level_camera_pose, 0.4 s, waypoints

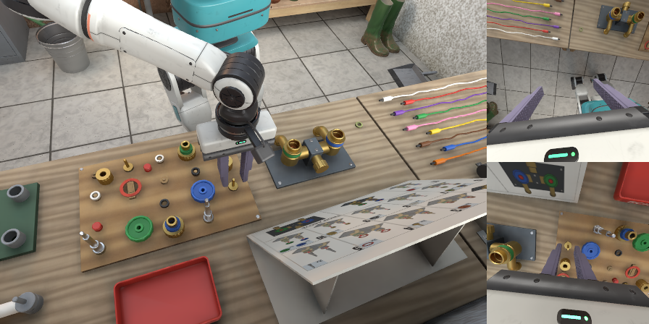R 10 526 314, 0 100 0, -95 0 -31, 32. L 321 250 745, 0 100 0, -82 0 -57, 128. Base. Camera 1429, 5 83 56, 100 -6 0
R503631329500600500405500469032 L580563436500600500418500443128 B500500500

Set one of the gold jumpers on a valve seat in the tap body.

R503635329
